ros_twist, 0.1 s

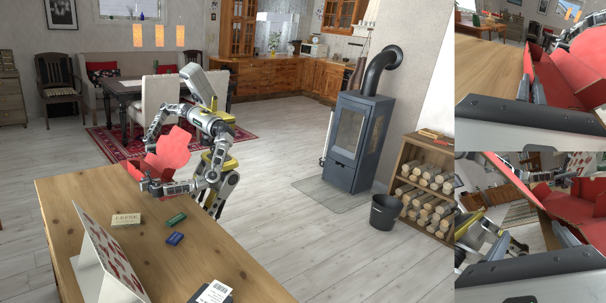R 286 -185 876, 0 99 -14, 100 0 0, 86. L 496 89 885, -2 -99 -14, -100 2 0, 6. Base. Camera 1054 1671 1795, -53 -75 -40, -83 55 6

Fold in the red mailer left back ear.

right_twist: {linear: {x: 0.042, y: 0.109, z: 0.028}, angular: {x: 0.00, y: 0.00, z: 0.00}}
right_gripper: {position: 0.101}
left_twist: {linear: {x: 0.000, y: 0.000, z: 0.000}, angular: {x: 0.00, y: 0.00, z: 0.00}}
left_gripper: {position: 0.000}
cmd_vel: {linear: {x: 0.000, y: 0.000}, angular: {z: 0.00}}
